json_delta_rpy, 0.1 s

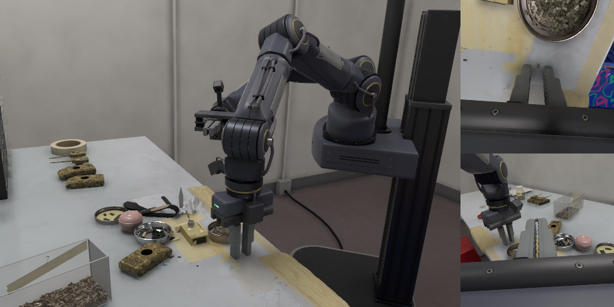R 385 520 182, -12 99 0, 99 12 0, 3. L 239 737 12, 0 0 -100, -65 -76 0, 16. Camera 72 1397 426, 27 -91 -31, -96 -29 3

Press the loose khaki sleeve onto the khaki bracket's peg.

{"right": {"grip": 0.00}, "left": {"grip": 0.00}}
